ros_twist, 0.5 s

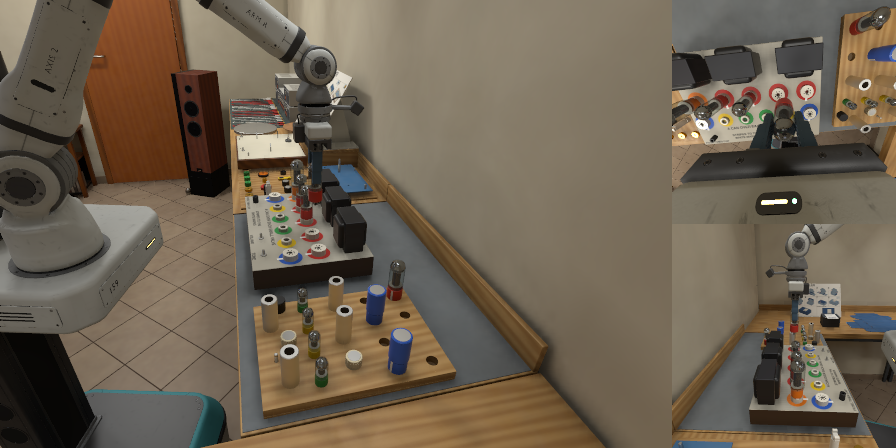R 540 174 227, 0 -1 -100, 25 -97 1, 30. Base. Camera 589 -606 532, 0 88 -48, 100 2 3

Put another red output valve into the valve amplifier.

twist: {linear: {x: -0.014, y: 0.020, z: -0.086}, angular: {x: 0.00, y: 0.00, z: 0.00}}
gripper: {position: 0.001}
cmd_vel: {linear: {x: 0.000, y: 0.000}, angular: {z: 0.000}}
